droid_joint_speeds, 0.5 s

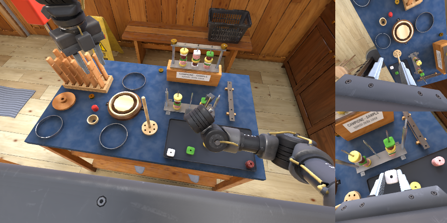R joints 41 18 -87 110 44 -102 -127, 493 -86 139, 55 -11 -83, -20 -98 0, 33. L joints 134 36 -127 118 -66 26 -142, 466 280 421, 0 0 -100, 78 -62 0, 44. Torso joints 875. Base. Head 7 58. Camera 119 8 756, 53 6 -85, 12 -99 0

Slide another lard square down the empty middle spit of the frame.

[-0.27, -0.42, 1.08, -0.43, -0.36, 0.29, -0.95, 0.75, 0.00, 0.00, 0.00, 0.00, 0.00, 0.00, 0.00, 0.60, 0.000, 0.000, 0.000, 0.000, 0.00, 0.00]
